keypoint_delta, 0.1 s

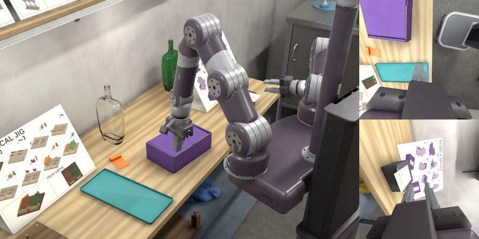R 406 943 1793, -82 21 53, -18 -98 11, 30. L -15 910 1255, -7 99 8, 67 11 -73, 0. Base. Camera 1882, 0 53 85, 100 1 0

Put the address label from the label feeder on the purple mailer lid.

R499538506500501499500501499 L500500501504501496498500503 B500500500
